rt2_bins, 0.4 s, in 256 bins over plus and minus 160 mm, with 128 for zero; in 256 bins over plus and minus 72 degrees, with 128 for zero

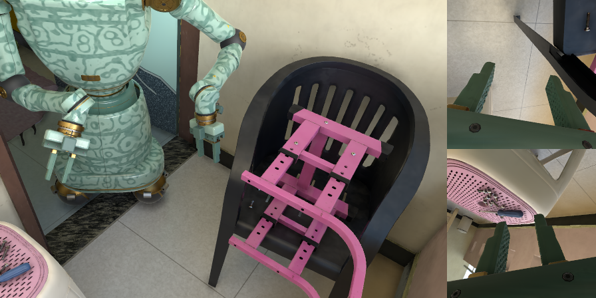R 527 -53 617, 68 -27 -68, -13 87 -47, 30. L 395 382 564, 29 10 -95, 72 63 29, 60. Camera 1250 246 1389, -72 15 -67, 12 99 10

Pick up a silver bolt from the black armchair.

0 108 122 163 75 105 162 185 148 139 84 164 127 77 115
